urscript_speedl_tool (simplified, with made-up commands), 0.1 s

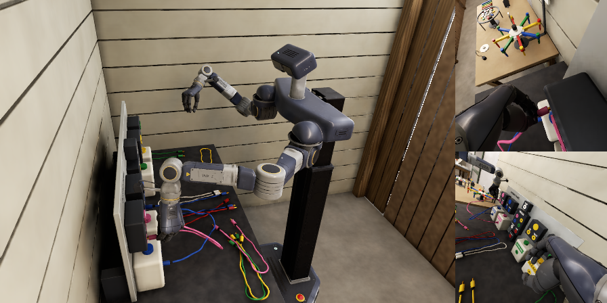R -177 678 1585, -5 94 -35, -59 -31 -75, 24, tips 15 27 124, 24 66 125, 6 67 126, -10 40 66, -21 39 59. L -207 779 775, -36 89 28, -35 -40 84, 0, tips 13 -40 125, 23 -56 126, 7 -53 126, -10 -41 61, -22 -40 55. Base. Camera 1014, 1 51 86, 100 -2 0

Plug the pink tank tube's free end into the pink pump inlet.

right: speedl(in_tool([0.000, 0.000, 0.000, 0.00, 0.00, 0.00]), a=5)
right: rq_move(191)
right: set_thumb([0.000, 0.000, 0.000])
right: set_index([0.000, 0.000, 0.000])
right: set_middle([0.000, 0.000, 0.000])
right: set_ring([0.000, 0.000, 0.000])
right: set_little([0.000, 0.000, 0.000])
left: speedl(in_tool([0.001, 0.008, 0.005, 0.00, 0.00, 0.00]), a=5)
left: rq_move(255)
left: set_thumb([-0.008, 0.060, 0.030])
left: set_index([0.003, -0.030, 0.009])
left: set_middle([0.002, -0.021, 0.010])
left: set_ring([0.000, 0.000, 0.000])
left: set_little([0.000, 0.000, 0.000])
set_base([0.000, 0.000, 0.00])
